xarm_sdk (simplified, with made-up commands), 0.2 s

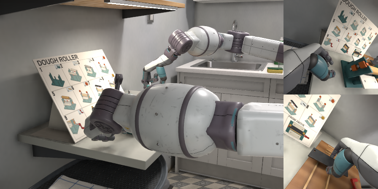R 794 -32 946, 1 -1 -100, 100 1 1, 20, tips 21 30 152, 23 86 154, 9 54 81. L 697 468 923, -6 -86 -51, -95 -10 28, 24, tips 22 -36 153, 30 -80 155, 6 -80 155. Base. Camera 235 1229 1249, 43 -87 -23, -90 -44 0
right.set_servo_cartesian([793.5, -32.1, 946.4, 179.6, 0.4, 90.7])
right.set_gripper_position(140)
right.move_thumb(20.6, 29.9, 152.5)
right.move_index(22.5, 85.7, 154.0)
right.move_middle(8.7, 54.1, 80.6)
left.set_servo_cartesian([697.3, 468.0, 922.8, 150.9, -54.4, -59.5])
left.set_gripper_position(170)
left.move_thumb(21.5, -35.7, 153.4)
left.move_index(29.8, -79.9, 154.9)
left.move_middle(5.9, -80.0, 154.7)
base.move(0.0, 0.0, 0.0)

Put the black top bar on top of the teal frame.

right.set_servo_cartesian([779.8, 6.6, 993.4, 179.6, 0.4, 90.5])
right.set_gripper_position(34)
right.move_thumb(23.4, 57.5, 144.4)
right.move_index(26.6, 58.9, 146.0)
right.move_middle(8.7, 55.1, 79.1)
left.set_servo_cartesian([696.9, 468.7, 922.6, 150.9, -54.5, -59.5])
left.set_gripper_position(171)
left.move_thumb(21.7, -35.7, 153.5)
left.move_index(29.8, -80.2, 154.9)
left.move_middle(5.9, -79.7, 154.4)
base.move(0.0, 0.1, 0.0)
